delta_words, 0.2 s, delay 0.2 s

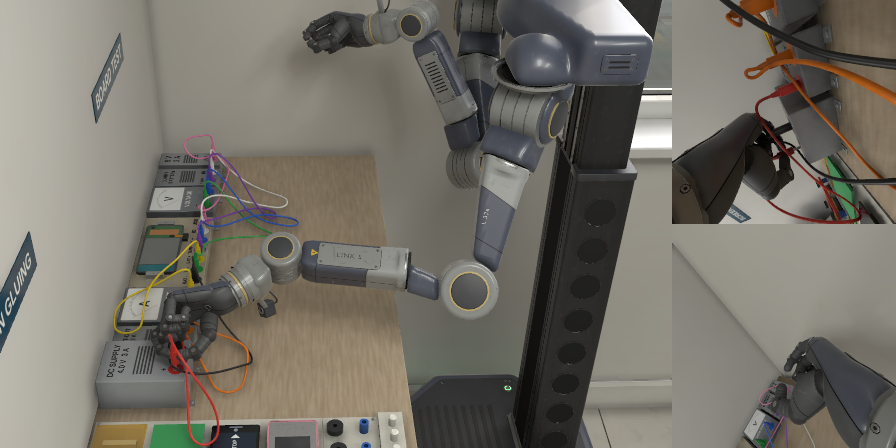R -57 668 1662, -88 42 -22, -24 0 97, 10, tips 18 29 107, 18 65 108, 7 43 74, -10 40 66, -21 39 59. L -243 914 1011, -26 33 -91, 96 0 -28, 0, tips 18 -37 106, 19 -57 108, 7 -45 63, -10 -43 56, -22 -42 51. Base. Camera 999, 0 55 84, 100 -1 0

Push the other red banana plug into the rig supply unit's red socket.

R right 0t500500500i500500500m500500500l500500499 L right 1 down 11 tipaway 0t503477484i505522484m500501500r500501500l501500500 B500500500
